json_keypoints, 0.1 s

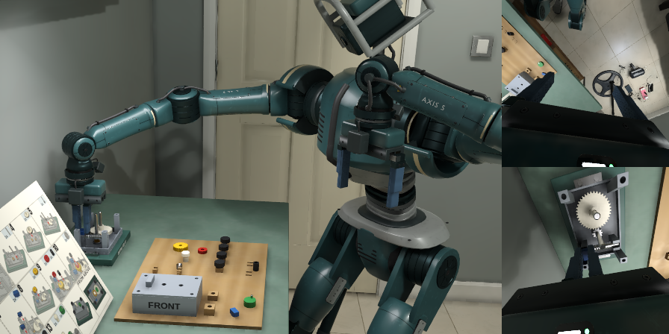R 595 -398 74, 0 -1 -100, -77 64 -1, 11. L 307 249 314, 0 0 -100, 0 100 0, 110. Base. Camera 1094 943 671, -58 -76 -30, -80 59 3
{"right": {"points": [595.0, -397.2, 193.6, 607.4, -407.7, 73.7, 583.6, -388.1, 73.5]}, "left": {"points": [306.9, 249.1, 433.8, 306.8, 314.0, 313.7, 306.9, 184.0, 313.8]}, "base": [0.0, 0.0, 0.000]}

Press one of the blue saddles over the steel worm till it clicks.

{"right": {"points": [595.2, -396.9, 196.5, 603.3, -404.2, 76.6, 587.8, -391.5, 76.5]}, "left": {"points": [307.7, 248.6, 434.1, 307.6, 313.6, 314.1, 307.7, 183.6, 314.2]}, "base": [-0.1, -0.2, 0.000]}
